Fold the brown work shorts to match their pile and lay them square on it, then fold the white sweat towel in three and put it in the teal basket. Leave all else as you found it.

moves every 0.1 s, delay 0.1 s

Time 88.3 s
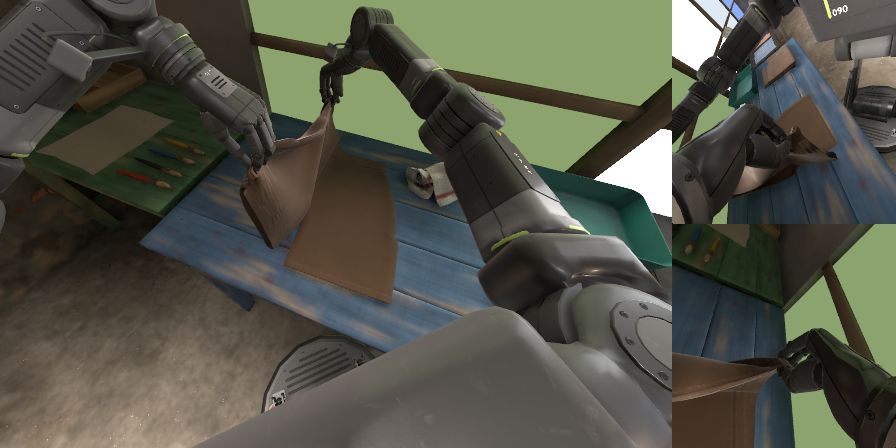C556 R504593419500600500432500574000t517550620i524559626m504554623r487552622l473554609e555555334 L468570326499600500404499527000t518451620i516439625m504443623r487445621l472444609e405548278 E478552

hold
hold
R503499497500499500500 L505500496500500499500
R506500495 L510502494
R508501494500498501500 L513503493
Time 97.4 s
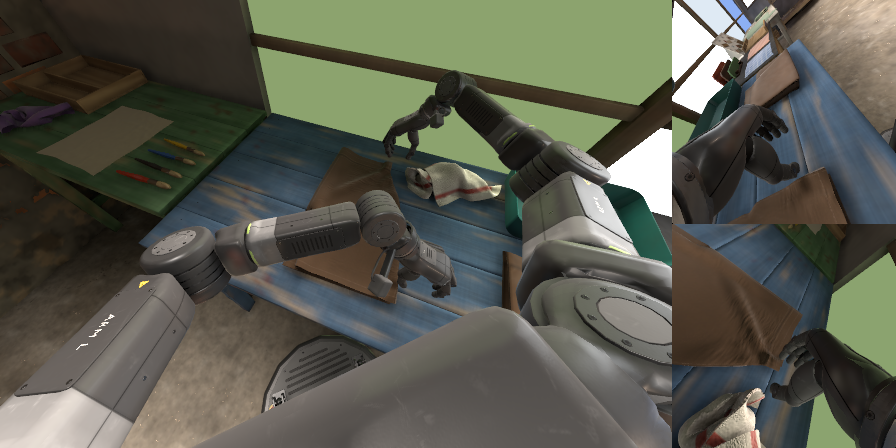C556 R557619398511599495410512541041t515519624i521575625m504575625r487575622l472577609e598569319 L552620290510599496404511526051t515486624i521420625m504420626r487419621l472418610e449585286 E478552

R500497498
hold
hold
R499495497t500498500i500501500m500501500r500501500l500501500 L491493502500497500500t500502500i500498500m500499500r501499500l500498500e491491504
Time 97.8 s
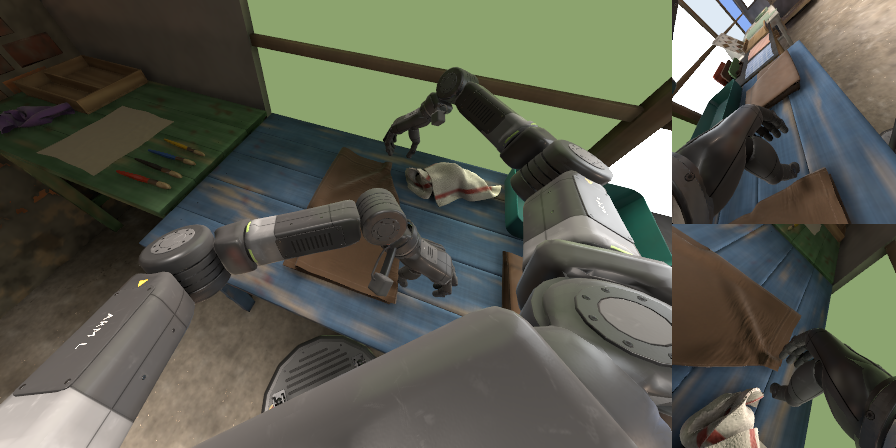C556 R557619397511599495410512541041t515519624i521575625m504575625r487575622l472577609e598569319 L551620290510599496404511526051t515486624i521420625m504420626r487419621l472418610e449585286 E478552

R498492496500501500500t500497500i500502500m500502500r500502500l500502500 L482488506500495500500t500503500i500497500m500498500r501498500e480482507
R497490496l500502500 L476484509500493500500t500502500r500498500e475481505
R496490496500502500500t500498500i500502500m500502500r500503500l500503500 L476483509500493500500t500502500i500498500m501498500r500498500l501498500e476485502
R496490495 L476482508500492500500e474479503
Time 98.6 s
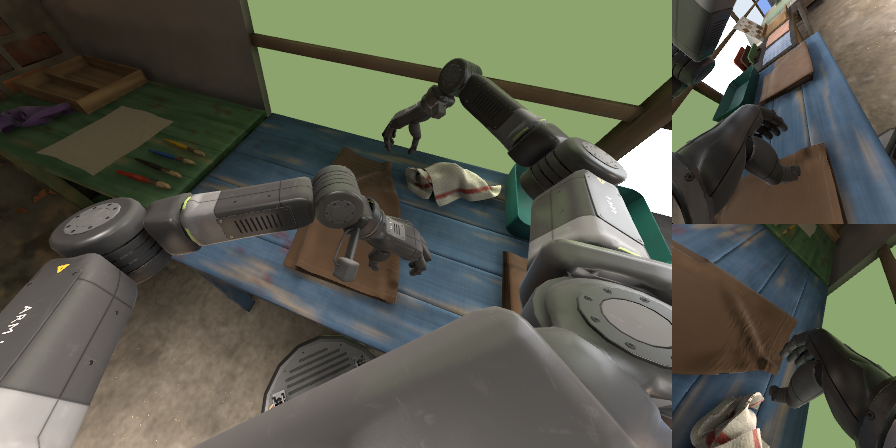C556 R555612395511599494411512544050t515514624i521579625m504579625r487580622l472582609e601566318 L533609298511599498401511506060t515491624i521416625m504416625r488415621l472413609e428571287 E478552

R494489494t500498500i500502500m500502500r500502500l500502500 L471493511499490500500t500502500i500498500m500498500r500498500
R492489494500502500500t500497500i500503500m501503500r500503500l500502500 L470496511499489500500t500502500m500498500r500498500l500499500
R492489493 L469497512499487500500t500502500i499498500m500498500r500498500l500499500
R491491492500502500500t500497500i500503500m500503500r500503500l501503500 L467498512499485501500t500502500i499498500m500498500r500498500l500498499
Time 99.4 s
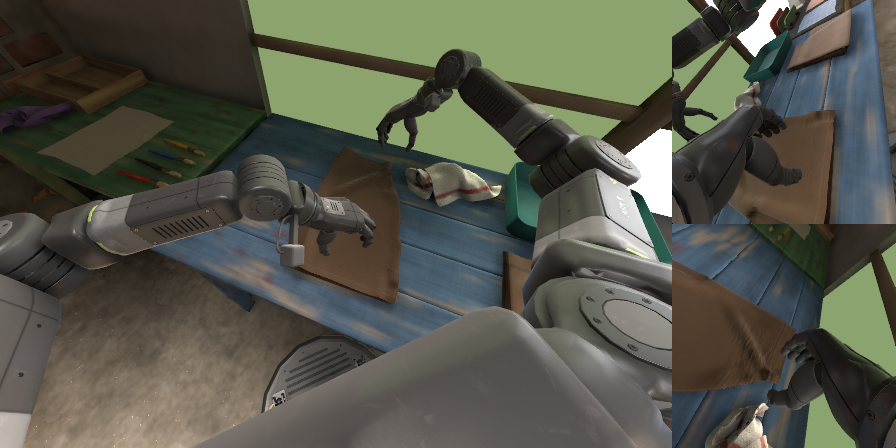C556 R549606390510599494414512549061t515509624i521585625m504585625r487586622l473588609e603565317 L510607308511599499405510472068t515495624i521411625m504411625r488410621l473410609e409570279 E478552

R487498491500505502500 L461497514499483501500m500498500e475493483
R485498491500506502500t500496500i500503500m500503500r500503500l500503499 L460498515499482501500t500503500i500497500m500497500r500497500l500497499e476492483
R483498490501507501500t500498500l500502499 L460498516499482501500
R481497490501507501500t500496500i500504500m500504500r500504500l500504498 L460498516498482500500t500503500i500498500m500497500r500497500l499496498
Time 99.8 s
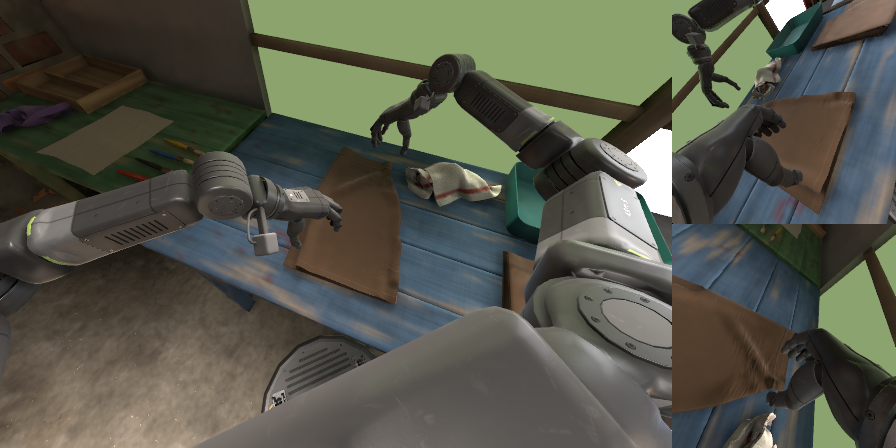C556 R543606387508600494418510557069t515505624i521589625m504589625r487589622l473590609e605565315 L492606315510599500416509446075t515498624i521408625m504408625r487407622l473407608e396567269 E478552

R480497490501507502500t500498500i500502500m500502500r500502500 L460497516498481500500i500498500
R478498491500506502500t500496500i500504500m500504500r500503500l499506498 L460499515499481501500t500503500i500497500m500497500r500498500l500497499
R476498490500506502500t500498500i500502500m500502500l499505498 L460499515499481501500r500498500
R474498490500507502500t500496500i500504500m500504500r500504500l499506498 L460498516499482501500t500503500i500498500m500498500r500497500l499495498
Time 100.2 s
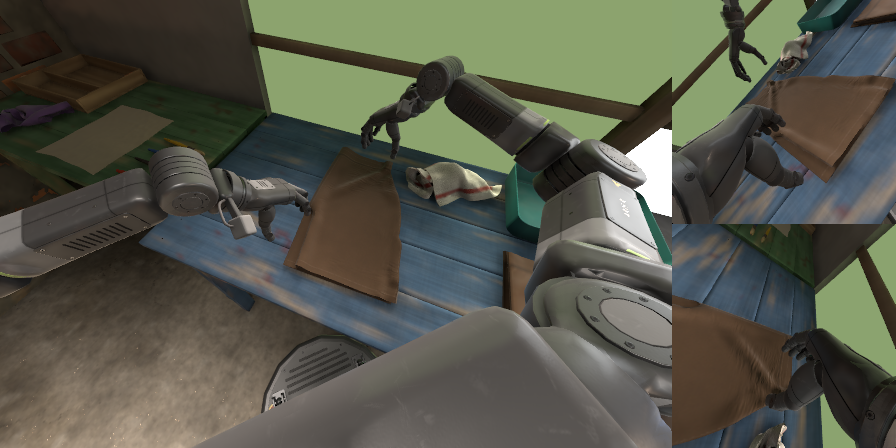C556 R536605384505600494423508563075t515502624i521592625m504592625r487592622l473592608e605566316 L478606321510600501431507428081t515501624i521405625m504405625r487405622l473406607e390566264 E478552

R474498490501507502500i500502500m500502500r500502500 L461498515499482500500i500498500m500498500r500497500
R473499491501506502500t500496500i500503500m500503500r500504500l500503499e492500506 L463498514499482500500t500502500i500497500m500497500r500497500l500497499
R473499491501506501500 L464499514499482501500t500502500l500498499
R473498491500506501500t500497500i500503500m500504500r500503500l500502499 L465499514499483501500t500502500i500498500m500498500r500498500l500498499
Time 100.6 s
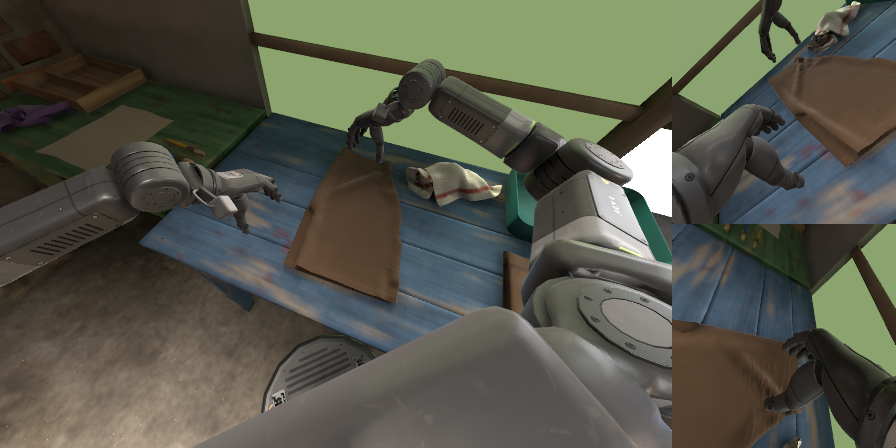C556 R525605380502600494429505570083t515498624i521596625m504595625r487596622l472597606e602566317 L463606327510600501451506413087t515504624i521402625m504402625r487401622l472402606e385566257 E478552

R472498491500506501500 L466498514499484500500t500503500i500498500m500498500r500498500l500497499e494494492
R472498492501506502500t500497500i500503500m500503500r501503500l500503499 L468499513499484500500m500498500r500498500
R472498492501505502500m500502500 L470498512499485501500t500502500i500498500m500497500r500498500l500498499
R473499492500505501500t500498500i500502500m500502500r500503499l500503499 L471499510499485501500r500498500
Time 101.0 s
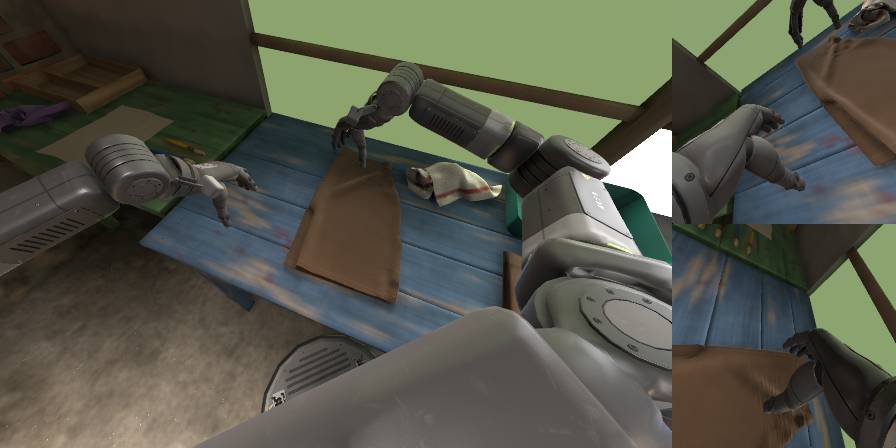C556 R514605377499600495435503576090t515494624i521599625m504599625r488600622l472599605e597567321 L450606333509600501472504404093t515508624i521399625m504400626r487399622l472400604e383564254 E478552

R473499492500505501500t500498500i500502500m500503500l500502499 L472499510499486500500t501501500i500498500m500498500r500498500l500498499
R473498492501505501500r500502500 L474499510499486500500
R475498492501505501500t500498500i500502500m500502500r500502500l500502499 L476499510499487500500t500502500i500499500m500498500r500498500
R476499493501504501500m500502500r500502500 L478498509499488501500
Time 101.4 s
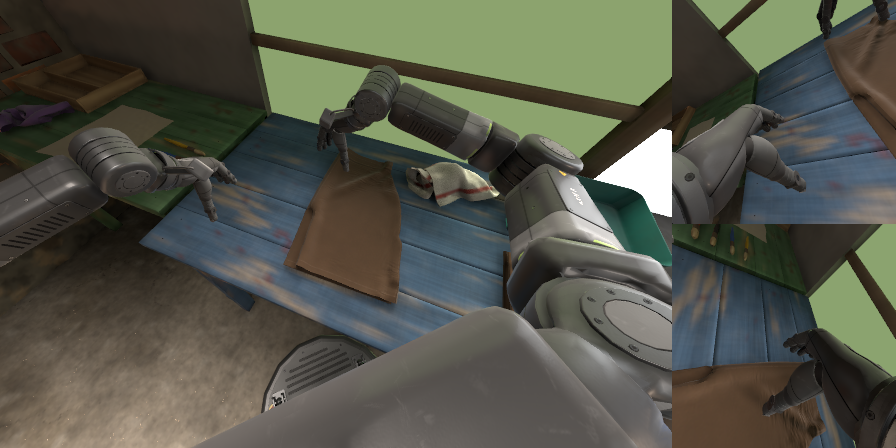C556 R503605375498600495441502580096t515491624i521602625m504602625r487603622l472601604e591569324 L439606338508600501492502400096t515509624i521397625m504397626r487397622l472398603e382564252 E478552

R477499494500504501500t501498500i500502500m500502500r500502500l500502499 L479499508499489501500i500499500m500498500r500498500l500499499
R477499494500504501500 L480499508500489501500t500501500
R478498494500504501500t500498500i500501500m500502500r500502500l500501499 L481499507500490500500t500501500i500498500m500499500r500499500l500498499
R479499494501503501500e483499506 L482499507499490500500t500501500
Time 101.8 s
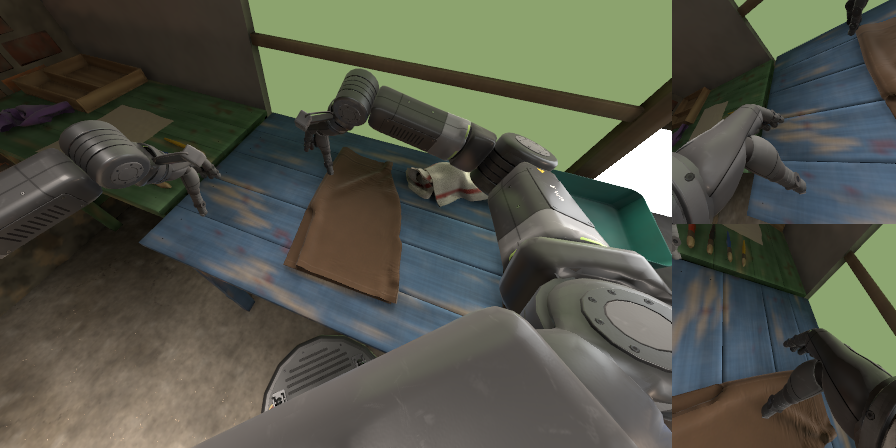C556 R493605372496600496446502584096t515489623i521603625m504604625r487605621l472603603e582571327 L430605342508600502509501400096t515511623i521395625m504395626r487394622l473399604e382563252 E478552

R479498494501503501500t500499500i500502499m500502500r500501500l500502499 L482499506499490500500t500501500m500498500r500499500
R480499494501503501500r500501500 L484499506500491500500t500501500
R481499494500503501500t500499500 L485499506500492501500
R488499496 L490499504500495501500
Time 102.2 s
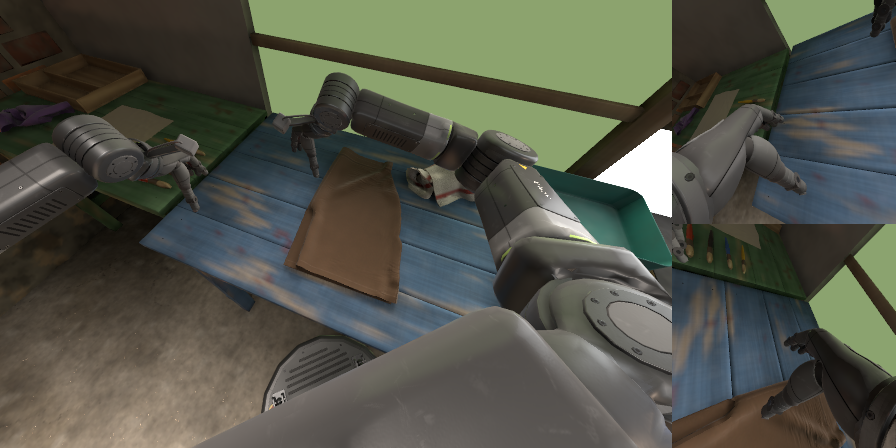C556 R485605371495600497449500586096t515488623i522605624m504606625r487607621l472604602e577571329 L423606345508600502520500402096t515512623i521396625m504394626r487393622l472396602e382563253 E478552

Li500498499
R500499499 L501498499500499500500
hold
L501499499500500500500
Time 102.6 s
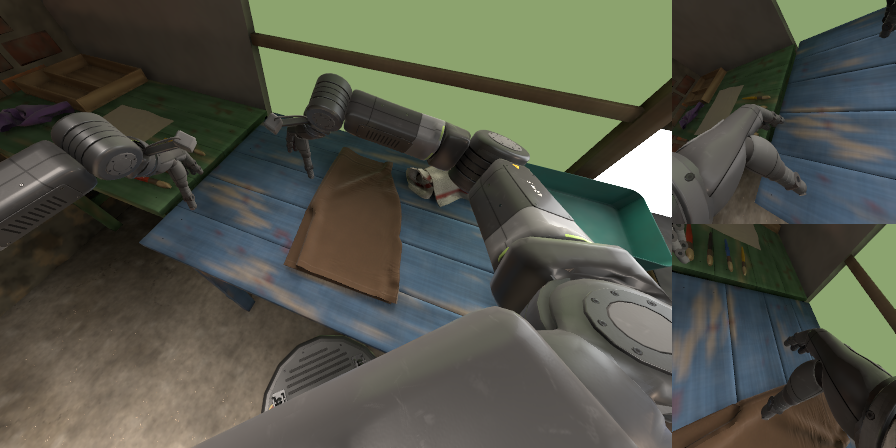C556 R483605370494600496450500587096t515488623i522605624m504606625r487607621l472605602e574571330 L422606345507600502524500403096t515512623i521398625m504393626r487393622l472396602e382563253 E478552

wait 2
R501500500
hold
R501499500
hold
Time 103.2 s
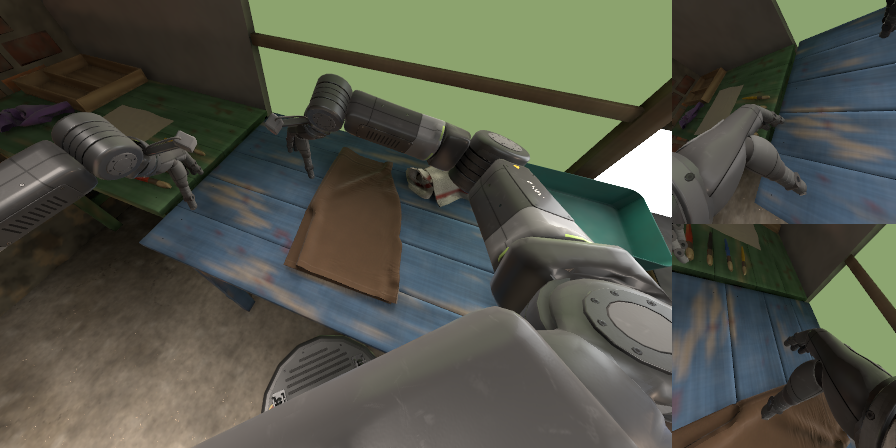C556 R483605370494600496450500587096t515488623i522605624m504606625r487607621l472605602e574571330 L422606345507600501524500403096t515512623i521398625m504393626r487393622l472396602e382563253 E478552

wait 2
R500499499 B500501497
B500504489
B500508478
B499512467
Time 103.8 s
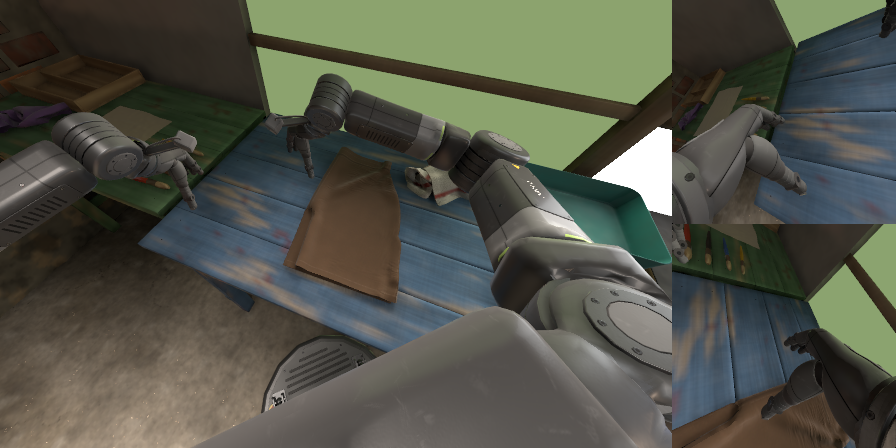C556 R483605370494600496450500587096t515488623i522605624m504606625r487607621l472605602e574571328 L421606345507600501524500403096t515512623i521398625m504393626r487393622l472396602e382563254 E478552

B499516457
B499519447
B499522439
B500525432
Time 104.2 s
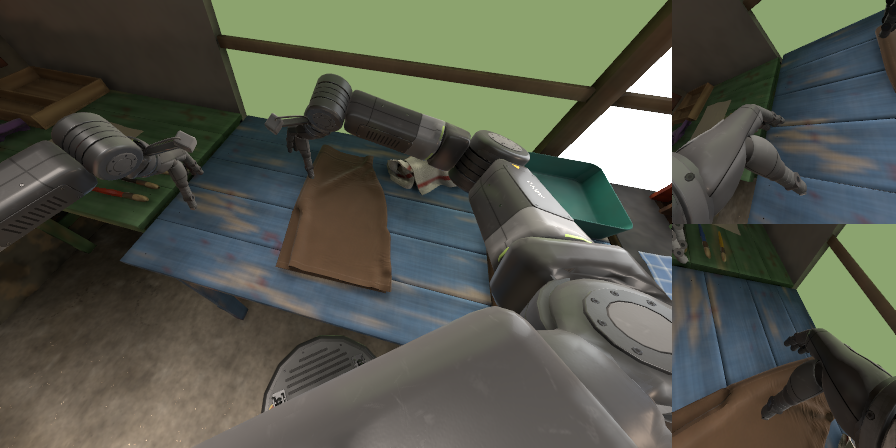C556 R483605370494600496450500587096t515488623i522605624m504606625r487607621l472605602e574571330 L422606345507600502524500403096t515512623i521398625m504393626r487393622l472396602e382563253 E478552

B500527427
B500527424
B500527423
B500528423
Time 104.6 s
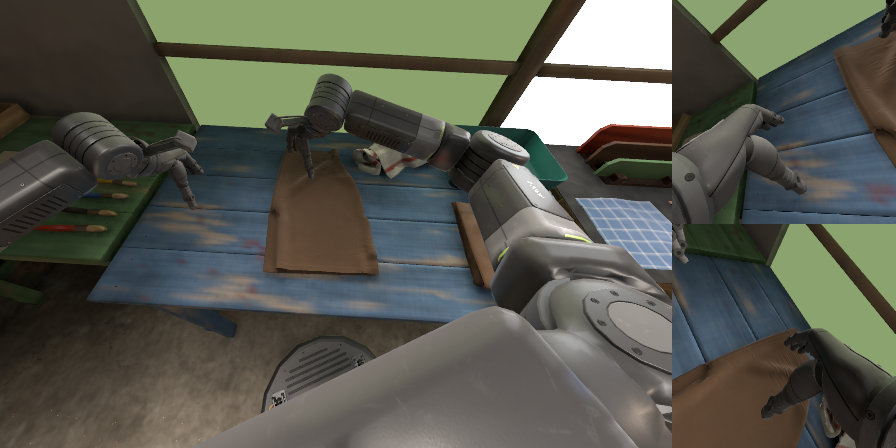C556 R483605370494600496450500587096t515488623i522605624m504606625r487607621l472605602e576571327 L422606346507600501524500403096t515512623i521398625m504393626r487393622l472396602e382563257 E478552

B499527426
B499525429
B500523435
B500521442
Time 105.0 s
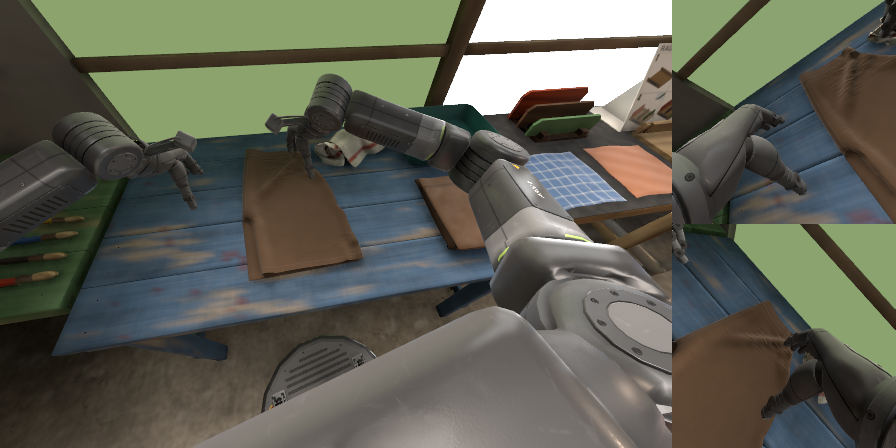C556 R483605370494600496450500587096t515488623i522605624m504606625r487607621l472605602e574571330 L422606346507600501524500403096t515512623i521398625m504393626r487393622l472396602e383563254 E478552

B500518451
B499514461
B499511471
B499506482
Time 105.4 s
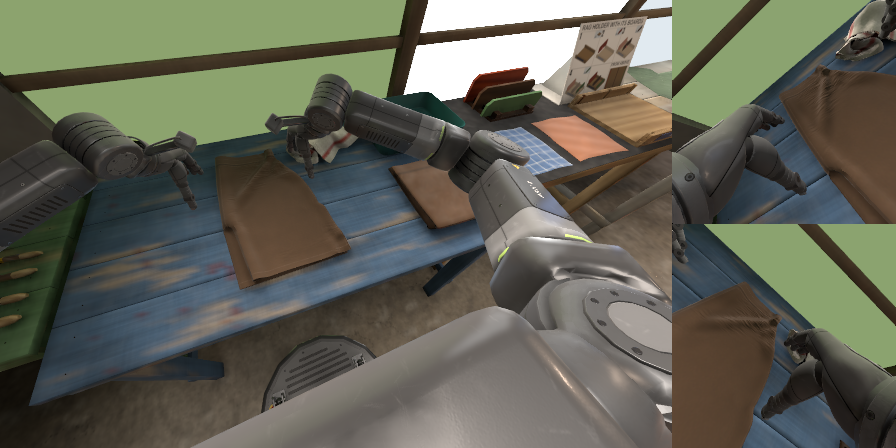C556 R483605370494600496450500587096t515488623i522605624m504606625r487607621l472605602e575571329 L422606346507600501524500403096t515512623i521398625m504393626r487393622l472396602e382563254 E478552

hold
hold
hold
hold
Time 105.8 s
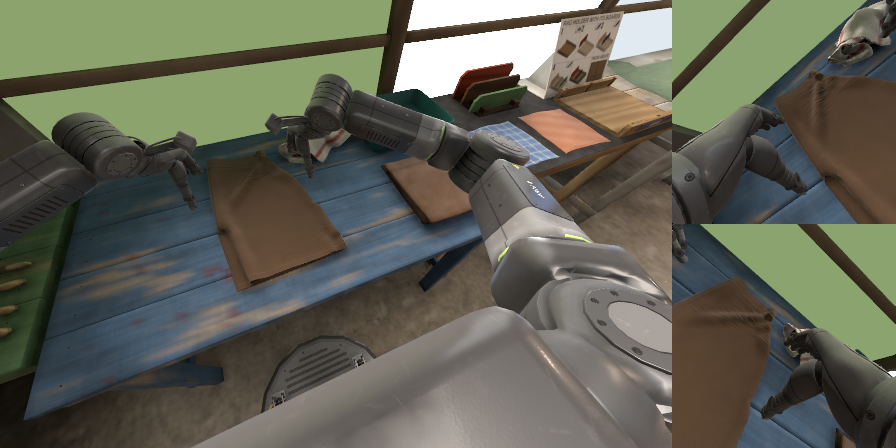C556 R483605370494600496450500587096t515488623i522605624m504606625r487607621l472605602e574571330 L422606346507600501524500403096t515512623i521398625m504393626r487393622l472396602e382563253 E478552

hold
E502500
E518500
E541500
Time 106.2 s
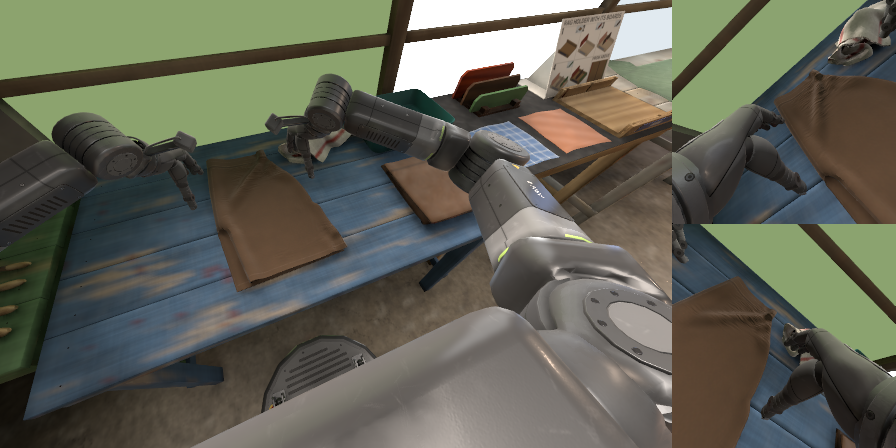C556 R484605370494600496450500587096t515488623i522605624m504606625r487607621l472605602e575571329 L422606346507600501523500403096t515512623i521398625m504393626r487393622l472396602e382563254 E478552

E557500
E551500
hold
hold
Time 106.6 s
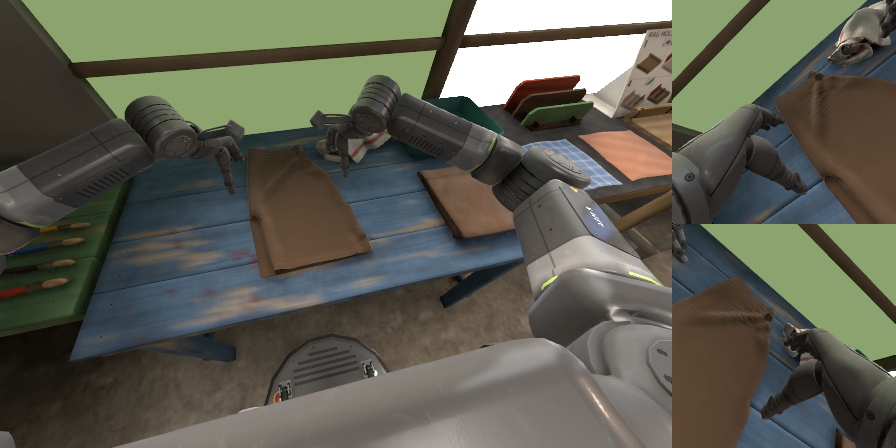C556 R510605372494600498467500595096t515488623i522605624m504606625r487607621l472605602e592571314 L445606359507600500505500400096t515512623i521398625m504393626r487393622l472396602e389563276 E489552

hold
hold
hold
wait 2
R498505498500499500500t500501500m500499500r500499500l500499500 L503504498500499500500i500497499m500501500
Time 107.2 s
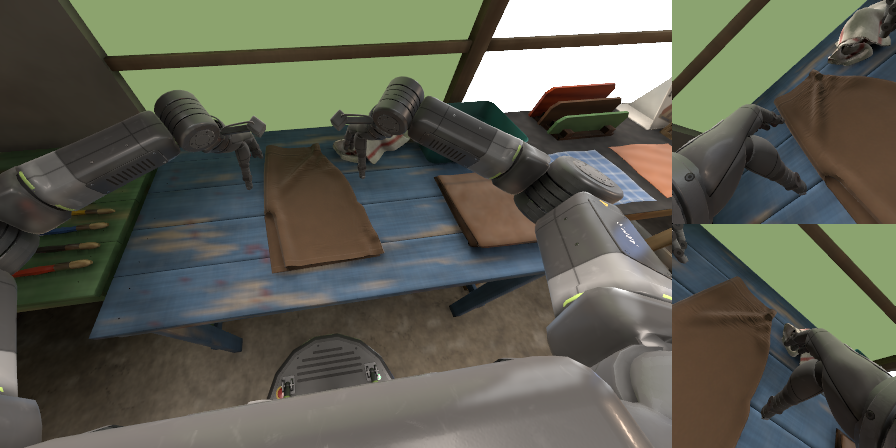C556 R517605371494600498472500596096t515488623i522605624m504606625r487607621l472605602e596571310 L452606362507600500500500400096t515512623i521398625m504393626r487393622l472396602e391563282 E492552

R496511497i499499501r500498500l500499501 L506510497500497500500t500499500i500498499m500502499r500502500l500501501
R495515496500498500500 L509515497500496500500
R495516497501498500500t500502501i500498501m500498500r500498500l500498501 L509516497501496500500t500498501i500499500m500502500r500502500l500501501
R495518496501497500500r500499500l500499501 L510518496501496500500
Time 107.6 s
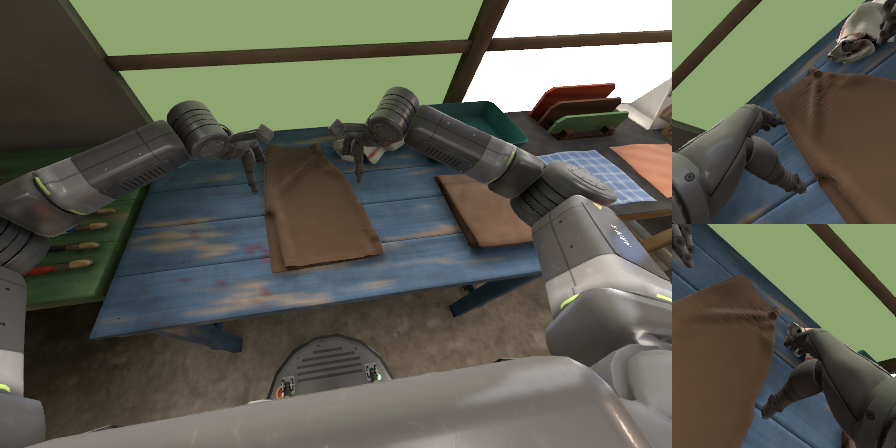C556 R516610370494600498470500595096t515489623i521604625m504605625r487605621l472604603e595573310 L454610361507600500504500400096t515511623i521400626m504395625r487395622l472397603e392565283 E492552

R494520496501497500500t500502501i500498501m500498500r500498500 L510520496501495500500t500497501i500499500m500503501r500502500
R495521496501497501500t500504501i500498501m501500500l500499501 L510521497500494500500t500494501i500499500m500501500r500502500l500501501
R495522497500497501500t500509502i500496501m500499500r500498500 L508521497500494501500t500489502i500503501m500502500r500503500l500501501
R496522498500497500500t500502500i499500500 L507521498501494501500t500499500i500502500m500502500
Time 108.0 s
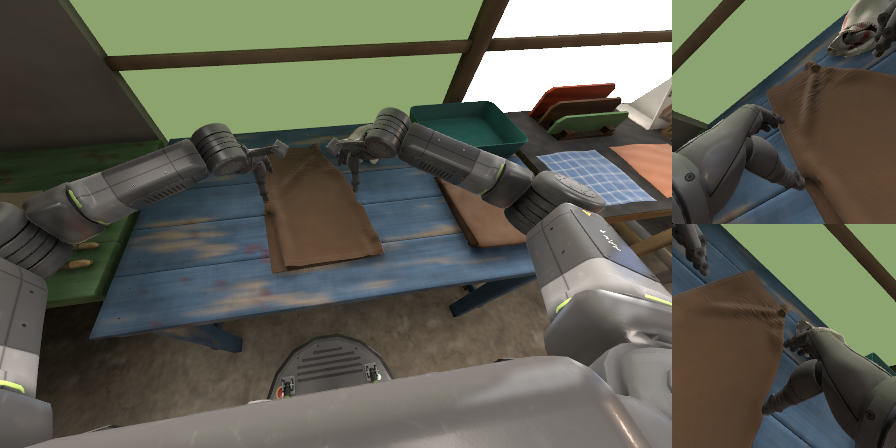C556 R514619369493600499466499594095t515493625i521602626m504604625r487603621l472602604e595577308 L458619360507600501511500401092t515505625i521398625m504398625r487398622l473399604e395570284 E492552

R496521498500497500500t500506501i500498500m500497500 L505521498501495500500t500495501
R497519498t500496499i500504499m500498500 L503519499t500505499i500498499e505508501
R498516498i500502499 L502516499t500501500i500495499e504505501
R499513499501500500500 L502513500t500495501i500497499m500502500
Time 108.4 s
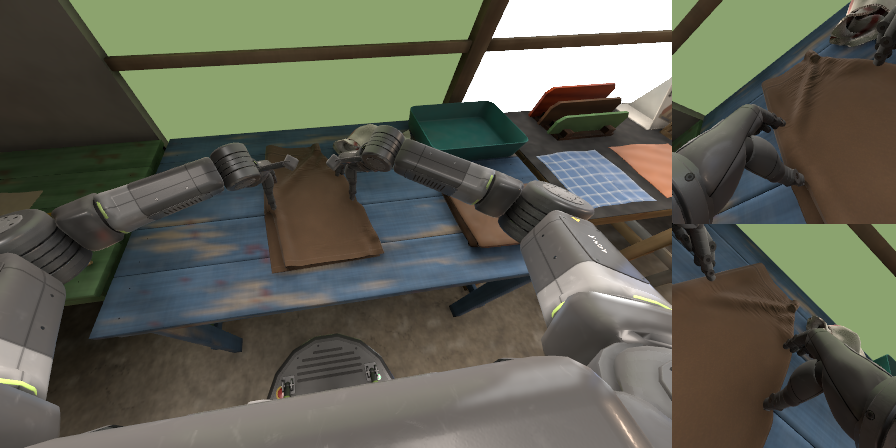C556 R512627369493600498463499593090t515496625i521601626m504601625r488602621l472601604e594582307 L460627360507600502517501401087t515503625i521403627m504399626r487399622l473401605e398575285 E492552

R499512499 L501512499t500488502i500501500m500503500
R499510499 L500510499t500489501i500504501m500503500
R499507499 L500508499t500508498i500499499m500499500
R500504499 L500504499
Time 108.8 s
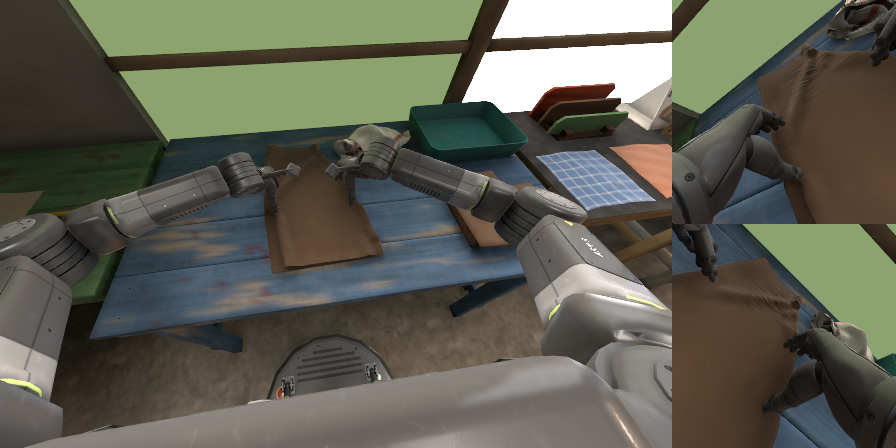C556 R512632369493600499463499593093t515493624i521601625m504601625r488602621l472601604e593584306 L460632360507600502516501401075t515493627i521403627m504402626r487399622l473401605e399577285 E492552

L500501499t500511498
hold
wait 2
R500500499 L500500499
R500501499 L500501499
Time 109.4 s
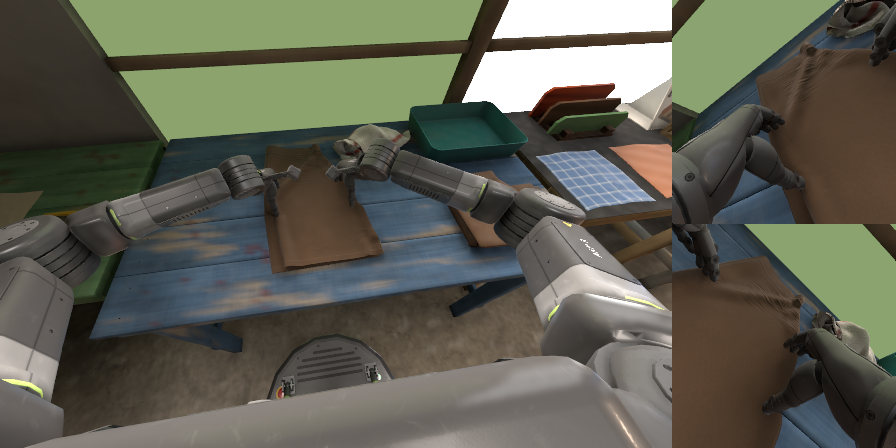C556 R512633369493600499463499593093t515493624i521601625m504601625r488602621l472601604e593585306 L460633360507600502516501401090t515506624i521400625m504400626r487399622l473401605e399577284 E492552

R499503499 L501503499
R499504499 L501504500
R500504499 L500504500
R500503499 L500504499
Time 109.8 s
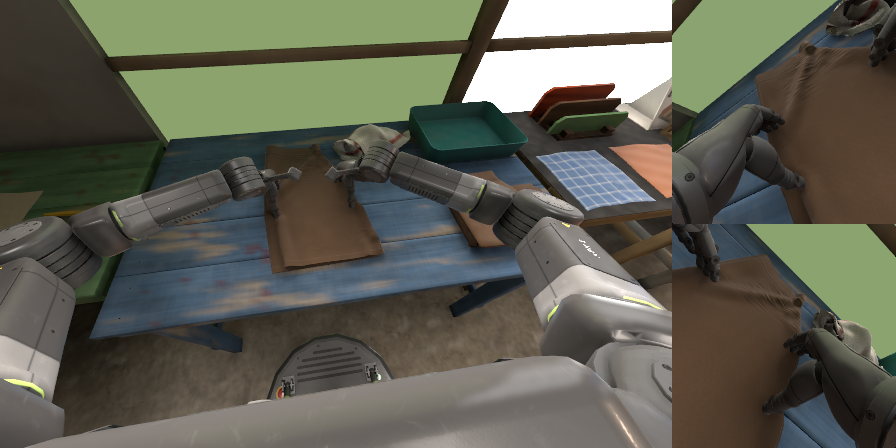C556 R512635369493600499463499593093t515493624i521601625m504601625r488602621l472601604e592586306 L460635360507600502516501401090t515506624i521400625m504400626r487399622l473401605e399578284 E492552

R500503499 L501503499
R499503499 L501504499
R499503499 L500504499
R499504499 L500504499
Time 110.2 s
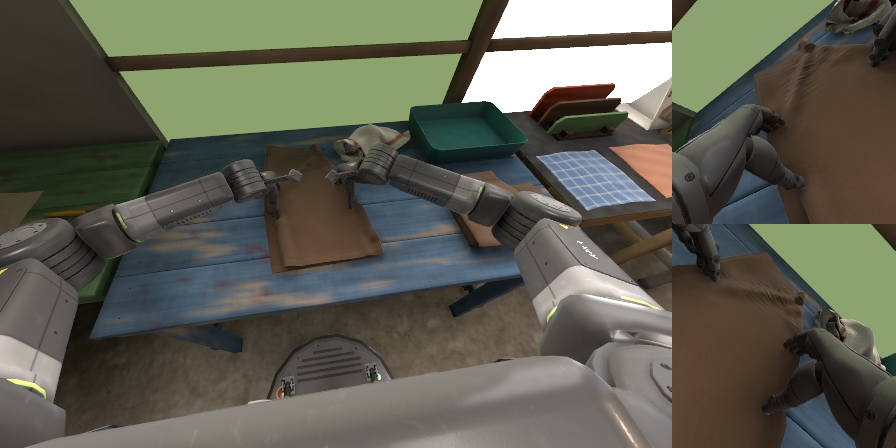C556 R512636369493600499463499593094t515493624i521601625m504601625r487602621l472601604e592586306 L460636360507600502516501401091t515506624i521400625m504400625r487399622l473401605e400579284 E492552

R500504499 L500504499m501499500
R500504499
L500504499
Ri501500500
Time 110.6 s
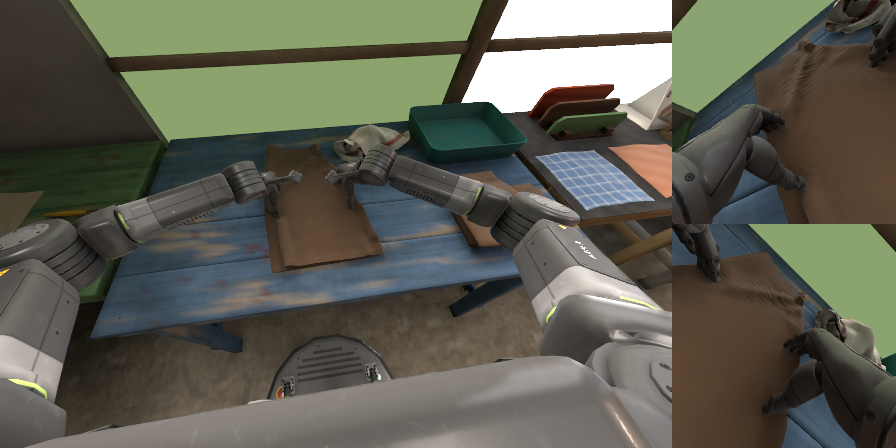C556 R511637370493600499463498593094t515492624i521601625m504601625r487602621l472601604e592587306 L460637361507600503517502401091t515507624i521400625m504400625r488399622l473401605e400580285 E492552

R500505498
hold
R500504498
hold
Rm501500500
hold
Ri500499501 Lm501498500
Rm501500501
Lt501500500
Lt501500501
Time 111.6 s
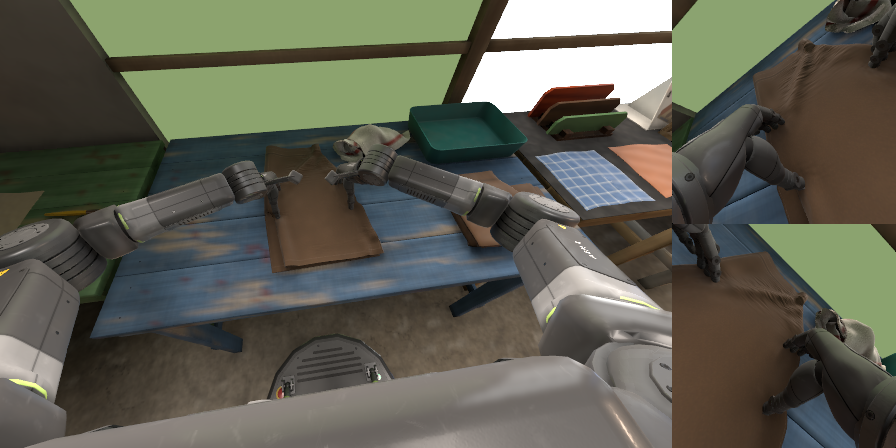C556 R511637370493600499463498593094t515492624i521601626m504601625r488602621l472601604e592587306 L460637361507600503516502401091t515507624i521400625m504400625r488399622l473401605e400580285 E492552

Rt500503501i500502500m500499501r500498500l500499501 L500504499t501498501i500502500m501501501r500501500l499500500
Ri500499500m500498500 Lt501499500i500501500l499501500
Rt500502500 Lt501494501i500503501m500502500r500506500l500504502
R500505499i500500499 Lt501487502i500506501m500503500
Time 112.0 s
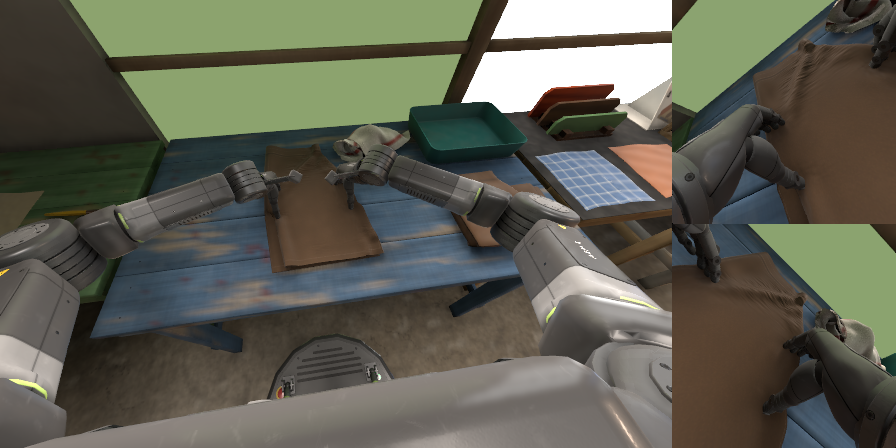C556 R511637370493600499463498593092t515493624i521599626m504601625r488600621l472600605e592587306 L460637361507600503517502401090t515506624i521402625m504401625r488400622l473404606e400579285 E492552

Lt501483502i500508501m500505500r500505500
Lt500486502i500505501m500504501
Rt500505501i500505498r500498500l500502499 Lt500491500i500502500r500503500l500501500
Rt501514503i500501500m500496501r500496500 Lt500496500i500499500
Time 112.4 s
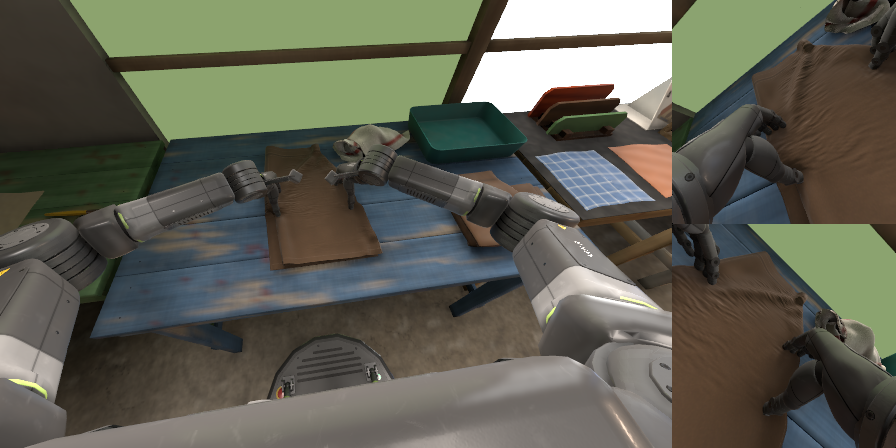C556 R511637370493600500463498593092t515492624i521598627m504600625r488600621l472600605e592587307 L460637361507600503516501401078t515498626i521408627m504403625r488405621l473406607e400579285 E492552

Rt501523503i500496501m500494501 L499504499m500502500
Rt501533501i500489502m500491500l500499500 Lt500493500i500502500m500504500r500503500l499501501
Rt502539498i500484502m500489500 Li500503500
Rt502538494i499483501m500489499r500499500 Lt501485500i500507500m500506500
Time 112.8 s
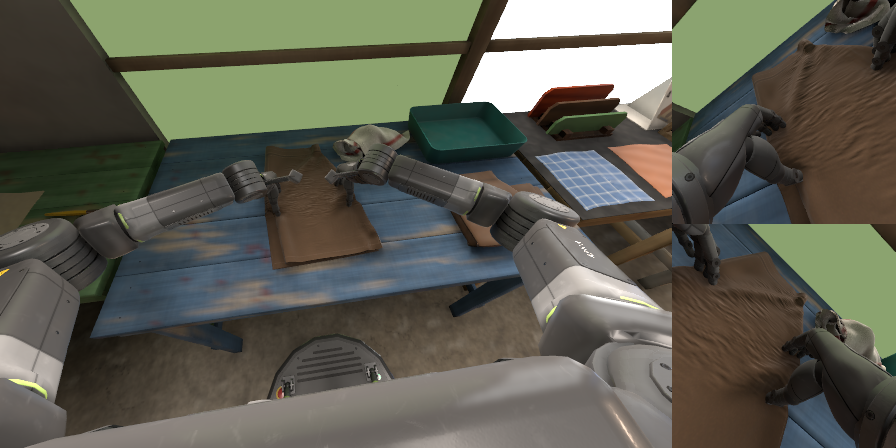C556 R511636370493600499463498593068t515510626i521592628m504594625r488596621l472601604e592587307 L460637361507600503516501401075t515497625i521408626m504404625r488408621l472407608e400579285 E492552

R501505500t502525493i500487499m500491499r500495500l500499501 L499505499t501481499i500509500m500507500r499503500l500502501
Rt501516492i500480495m500483498r500489500l500485506 Lt501482499i500509500m500507500r499503500l501503501
Rt500502498i500488497m500487499r500487500l500488505 Lt500489499i500506499m500507500r500506500l501505501
Rt499492502i500495498m500495500r500493500l501491503 L499504499i500505499m500508500r500509500l500509501
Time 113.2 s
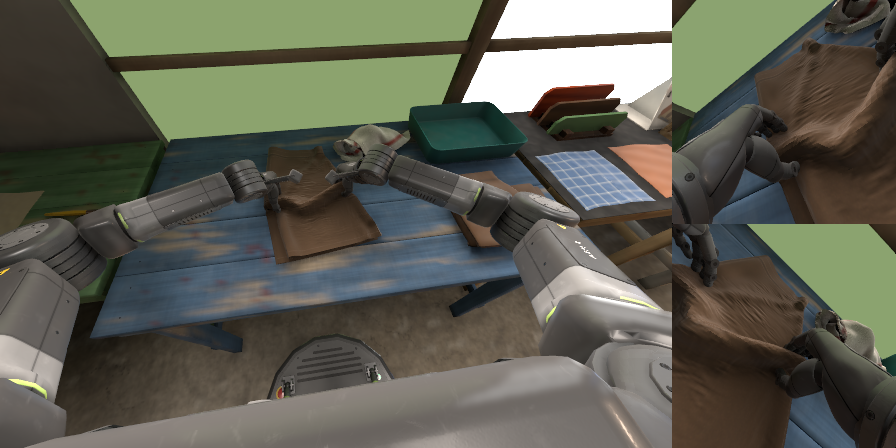C556 R511637370492600500463498593017t517543618i521574626m504576624r488588621l472592608e592587306 L461636361507600502516501401055t516484625i521417626m504410625r487412621l472410609e400579285 E492552

R501503498t498475506i500509500m500509501r500502500l500501500 Lt500497499i500504499m500509500r500510500l500509500
Rt498465505i500516500m500516501r500507500l500504499 Lt500499500r500508500l500507500
Rt499468502i500517500m500516501r500507500 Li500502500m500506500r500506500l500505500
Rt499473500i500513500m500512501 Lm500505500r500504500
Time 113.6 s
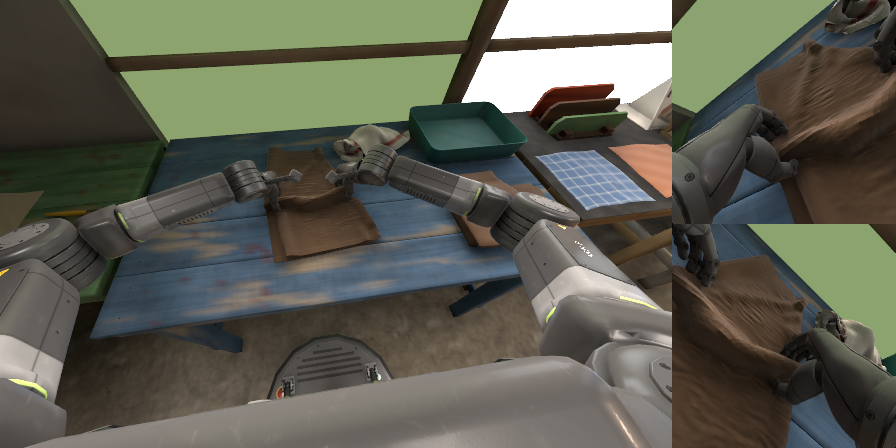C556 R511636370493600500463498593051t516519624i521584625m504585625r488589621l472591608e592587306 L460637361507600503516502401048t516483624i521422625m504417625r488422621l473421610e400579285 E492552

Rt499479498i500508499m500507500 Lt499500500r500504500l500503500
Rt500485498
Rt500496500i500501500m500501501r500498500l500499500 L499505498m500503500
Rt500507502i500496501m500499501r500496500l500496501 Lt499502500i500498500m500501500r500499500l500498500
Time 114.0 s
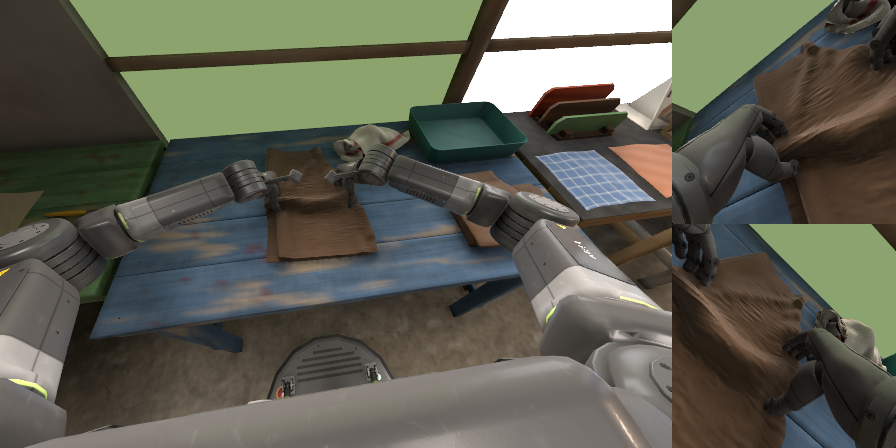C556 R511637369493600499463498593084t515495623i521594625m504592625r488591621l472592608e592587306 L460637361507600503516502401047t516483624i521423625m504419625r488426621l473424610e400579285 E492552

R501504499t501525501i500488501m500495500r500496500l500497501 Lt499507500i500494500m500497500r500492500l500493501
Rt502540497i499480500m500490499 Lt499511500i500490500m500493500r500487500l500487500
R501505499t503546493i499478499m500488499 L499504498t499511500i500491500m500493500r500487500l501492500
Rt502534492i500481497m500486499r500494500l500494500 Lt500510500i500493500m500494500r500490500l501496499
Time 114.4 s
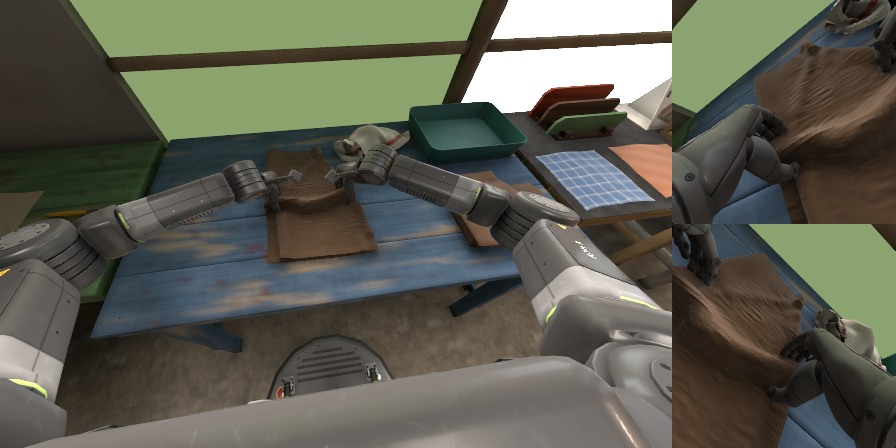C556 R511637370493600499463499593045t516522624i521579626m504585624r488587621l472589609e592587307 L460637361507600503516502401058t515488624i521415625m504415625r488416622l472413610e400580285 E492552

R500504499t501514495i500484497m500486499r500488500l500488500 Lt500508500i500495500m500495501r500493500l500497499
R501504498t499497501i500490498m500489500r500484500l500485500 Lt500507500m499496501
Rt498491504i500495500r500485500l500486500
R502504498t498490504i500498501m500497501r500489500l500490500 Lt500504500i501500500r499499500
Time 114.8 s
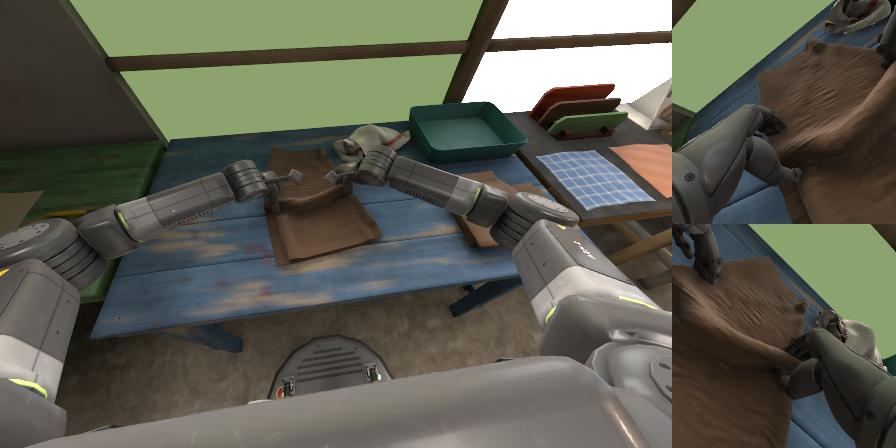C556 R511637370493600500463498593014t517539620i521566624m504569624r488570622l472572610e592587306 L461637361507600503516502401071t515496624i521410625m504411625r488408622l473411609e400579285 E492552

R502505498t499492503i500500501l500494500 L499504498t500502500l499499500
Rt499494502r500496500l500496500 Lt500494500i500503500m500501500r500506500l500503500
Rt499494502r500497500 Lt501488500i499506500m500503500r500507500
Rm500499501 L499505498t501482500i499508501m500505500
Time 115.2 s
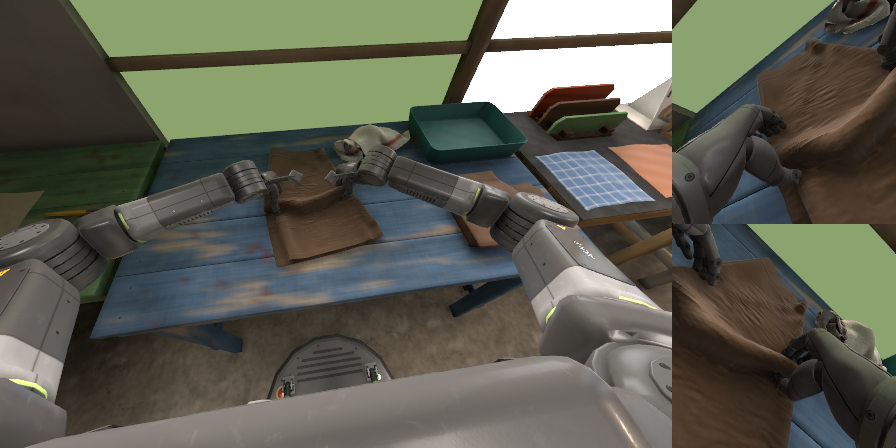C556 R511637370492600500463497593018t516534622i521565625m504568624r488564622l472565610e592587306 L461637361507600503516502401069t515496624i521411625m504411625r487411622l473413609e400580285 E492552

Rr500498500l500499500 Lt501483499i500507500m500506500r500505500l500502500
Rt499491502i500504501m500502501r500503500l500503501 Lt500489499i500505500m500505500r500506500l499504500
Rt499483502i500512501m500510501r500512501l500511501 L499504499t500494499i500504499m500505500r500507500l499506500
Rt499477502i500519501m500517501r500517500l499519500 Lt500498500i500503500m500506500r500507500l500506500
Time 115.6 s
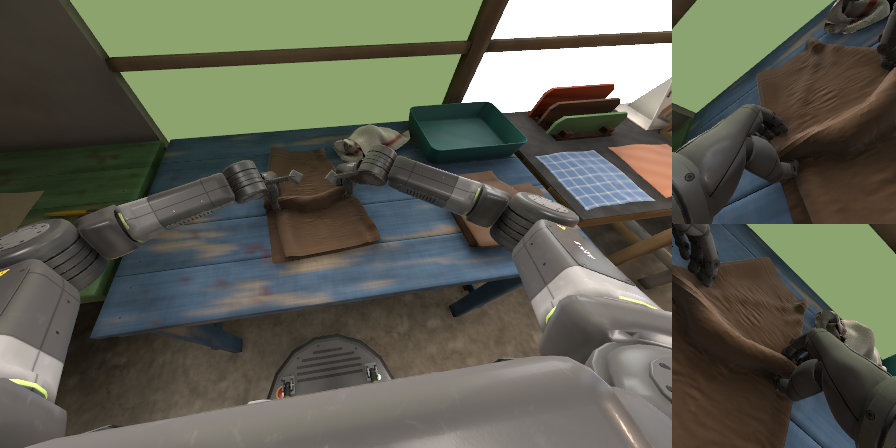C556 R511637370492600500463497593022t516531623i521567625m504569625r488565622l472567610e592587306 L461637361507600503516502401050t516482624i521418626m504416625r488418622l472417609e400580285 E492552

Rt500477501i500519500m500517500r500519500l499519499 Lt500499500r500505500l500504500
R501506498t500479500i500514499m500514500l501512499 L499505499t499500500r500504500l500503500
Rt499482499i500509499m500509499r500507499l502506499 Ll500502500
R501505498t499485499m500506500 Lt499500501l500502500
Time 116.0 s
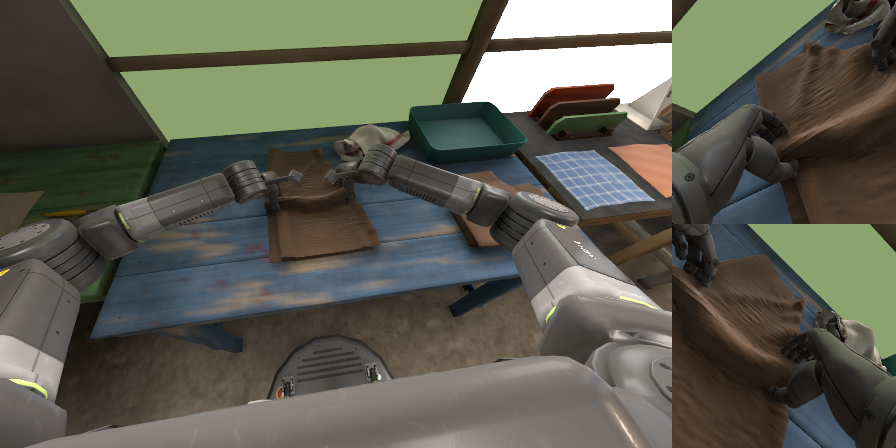C556 R511637370493600499463498593062t516511624i521588625m504587625r487585622l472588610e592587306 L461637361507600503516502401048t516483624i521421625m504419625r488424622l472423609e400580285 E492552

Rt499491499i500501500m500501500r500499500l500501499
Rt500506500i500496500r500496500l500498500 L499504498t500501501i500499500r500499500l500499500
R501504498t501526499i500487500m500494500l500497500 Lt499504500i500497500m500499501r500495500l500494500
Rt503541494i500480499m500490500l499499499 Lt499507500i500495500m500496501r500491500l501493500
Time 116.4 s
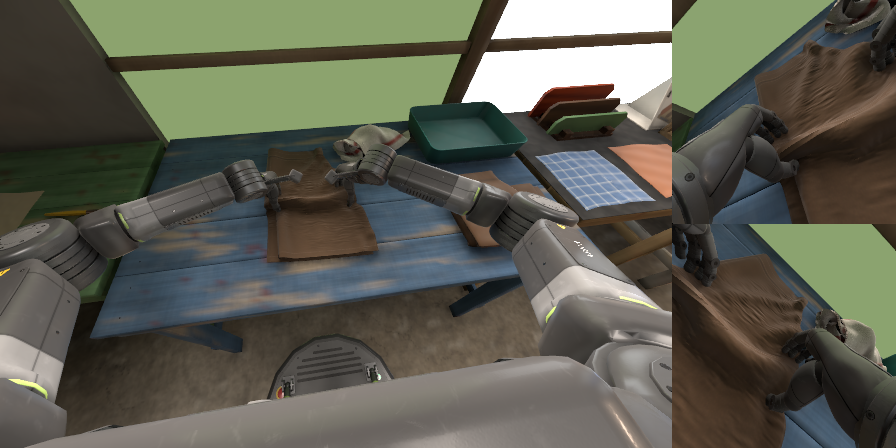C556 R511637370493600499463498593069t515504624i521588625m504589625r487584622l473585610e591587307 L461636361507600503516501401047t516483625i521421625m504420625r488424622l472423609e400580285 E492552

Rt503542490i500479498m500487499r500498500l499500499 Lt499508500i500495500r500492500l500492500
Rt502525493i500484498m500487499r500493500l499495498 Lt499508500i500496500m499496500r500493500
R501504499t500504500i500491499m500490500r500488500l499491498 Lt500507500m499496500l500497500
R501504498t499492505i500496500r500487500l499489498 Lt500506500i500498500m499496500r500497500
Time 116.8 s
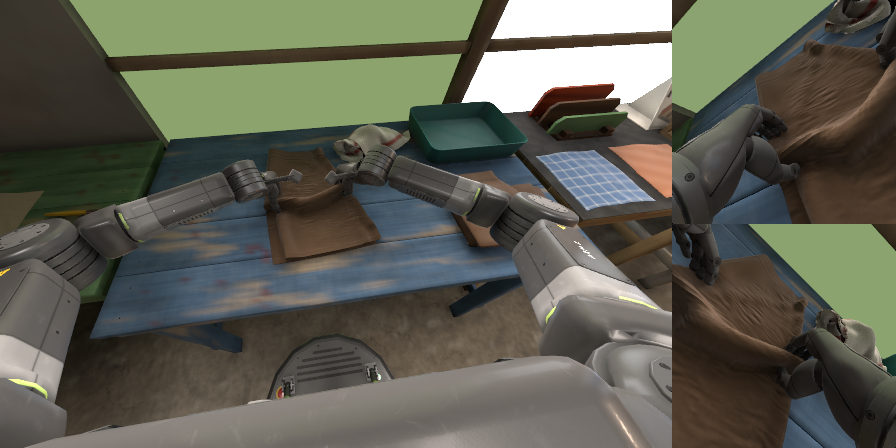C556 R511637369493600499463498593011t518545617i521568624m504574623r487578622l473578611e592587306 L461637361507600503516502401057t515489624i521416625m504417625r488415622l472414609e400580285 E492552

Rt498490504i500498500r500490500l500493499 Lt500505500
R501505498t499492503m500497501r500494500l500495500
Rt499494502i500500501m500498501r500496500l500497500 Lt500501500i501500500m500500501r500501500l500501500
Rt499492502i500503501m500501501r500501500l500501500 Lt500496500i500501500r500506500l500505500
Rt499484502i500510501m500507501r500509500l500509501 L499505498t501486499i500506500m500503500
